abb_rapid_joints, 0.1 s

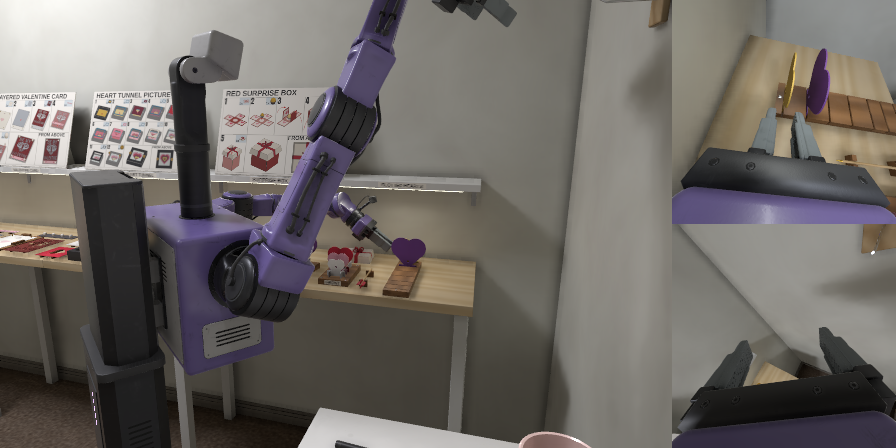R joints 156 14 72 27 68 104 0, 547 -277 673, 89 -11 -44, -25 -93 -27, 94. L joints 90 42 84 56 120 54 -70, 741 230 68, 50 -63 -59, -78 -62 0, 24. Torso joints 562. Base. Camera -241 -913 496, 55 80 -23, 83 -56 0
T_ROB_R: MoveAbsJ [156.3,14.5,72.3,26.9,67.7,103.9,-0.1], vmax, fine, tool0;
T_ROB_R: g_MoveTo 94.0;
T_ROB_L: MoveAbsJ [90.3,41.6,84.4,56.4,120.4,54.0,-69.7], vmax, fine, tool0;
T_ROB_L: g_MoveTo 23.8;
Set_torso [562.3];
Set_base [0.0,0.0,0.0];

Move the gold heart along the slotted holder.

T_ROB_L: MoveAbsJ [90.1,40.9,84.6,55.8,120.5,53.8,-69.7], vmax, fine, tool0;
